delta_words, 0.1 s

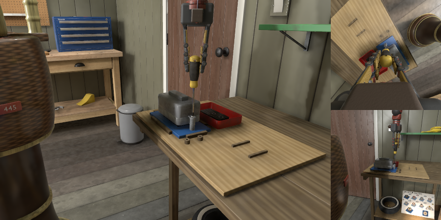R 92 127 755, 0 100 1, -100 0 8, 31. Base. Camera 377, 0 34 94, 100 0 0

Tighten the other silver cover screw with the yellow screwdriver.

R left 1 down 4 away 1 cw 30 close 9 B500500500
